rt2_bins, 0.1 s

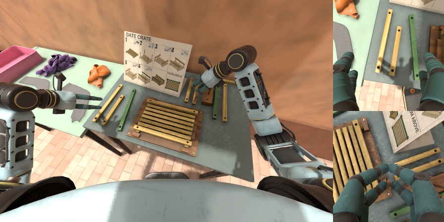R 524 -144 984, 31 40 -86, 81 -59 1, 0, tips 19 -6 130, 19 6 130, -19 12 131, -19 -9 131. L 432 360 986, 56 -8 -82, -15 -99 0, 112, tips 19 66 131, 19 -66 131, -19 -66 131, -19 66 131. Base. Head 0 57. Camera 122 1 1392, 54 0 -84, 0 -100 0

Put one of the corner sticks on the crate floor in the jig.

0 119 145 128 128 128 128 255 128 128 128 128 128 128 128 128 128 128 128 128 128 128 128 128 128 128 0 128 128 128 128 128 128 128 128 128 128 128 128 128 128 128 128 128
